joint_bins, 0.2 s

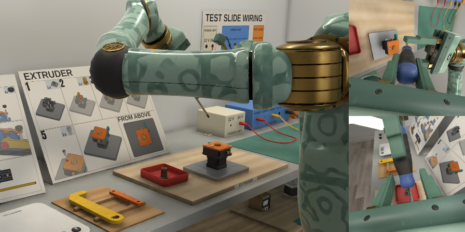R joints 75 39 -63 104 -90 49 -53, 528 -3 235, 18 91 -38, 98 -13 15, 48. L joints 94 34 -70 93 -94 82 20, 527 32 269, 1 -70 -71, -24 -70 68, 29. Torso joints 289. Base. Camera -304 951 450, 66 -71 -22, -73 -69 4

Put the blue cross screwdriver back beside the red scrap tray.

128 128 128 128 128 128 128 111 128 128 128 128 128 128 128 0 128 128 128 128
